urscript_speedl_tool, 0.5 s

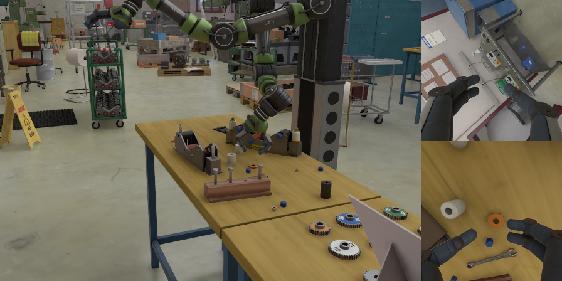R 161 540 1537, -10 100 0, 99 10 -5, 45, tips 0 -31 129, 12 31 131, -12 30 131. L -429 79 1560, -91 41 -7, 38 73 -56, 41, tips 0 30 145, 12 -29 147, -12 -29 146. Base. Camera 595, 0 30 95, 100 0 0

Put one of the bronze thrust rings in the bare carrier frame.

speedl(in_tool([-0.008, 0.008, 0.002, 0.00, 0.01, -0.01]), a=5) # right
rq_move(164) # right
set_thumb([0.000, 0.000, 0.000]) # right
set_index([0.000, 0.000, 0.000]) # right
set_middle([0.000, 0.000, 0.000]) # right
speedl(in_tool([0.000, 0.000, 0.000, 0.00, 0.00, 0.00]), a=5) # left
rq_move(172) # left
set_thumb([0.000, 0.000, 0.000]) # left
set_index([0.000, 0.000, 0.000]) # left
set_middle([0.000, 0.000, 0.000]) # left
set_base([0.000, 0.000, 0.000])
